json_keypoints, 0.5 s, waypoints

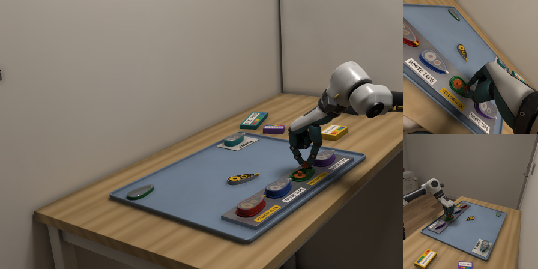R 362 -355 53, 0 0 -100, 53 -85 0, 0, tips 15 36 124, 16 57 125, 7 44 68, -10 42 60, -21 41 54. Base. Camera 1170 617 546, -45 -84 -31, -86 50 -8
{"arm": {"points": [362.7, -354.6, 173.3, 357.1, -346.1, 53.3, 367.6, -363.1, 53.2], "thumb": [15.4, 36.2, 123.9], "index": [15.9, 57.3, 125.3], "middle": [6.6, 43.9, 67.9], "ring": [-10.3, 41.8, 60.3], "little": [-21.2, 40.8, 54.4]}, "base": [0.0, 0.0, 0.000]}

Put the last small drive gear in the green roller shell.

{"arm": {"points": [364.5, -355.0, 172.9, 358.8, -346.5, 53.0, 369.4, -363.5, 52.9], "thumb": [15.4, 41.2, 123.0], "index": [16.0, 53.7, 124.2], "middle": [6.5, 43.9, 68.0], "ring": [-10.4, 41.8, 60.3], "little": [-20.7, 40.8, 54.5]}, "base": [0.6, 0.1, 0.000]}
